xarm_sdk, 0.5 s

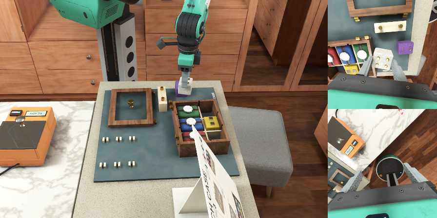R 574 58 348, 0 0 -100, 0 -100 0, 110. L 231 627 142, 0 0 -100, -93 -37 0, 50. Base. Camera 1043 1043 796, -64 -40 -66, -54 84 1
right.set_servo_cartesian([573.7, 57.7, 348.0, -180.0, 0.1, 0.0])
right.set_gripper_position(850)
left.set_servo_cartesian([231.0, 626.5, 141.8, 179.8, 0.2, -68.3])
left.set_gripper_position(386)
base.move(0.0, 0.0, 0.0)

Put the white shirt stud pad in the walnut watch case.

right.set_servo_cartesian([574.8, 60.0, 347.2, -180.0, 0.1, 0.0])
left.set_servo_cartesian([244.4, 729.2, 136.7, 179.6, 0.0, -52.3])
left.set_gripper_position(309)
base.move(-0.1, 0.0, 0.0)
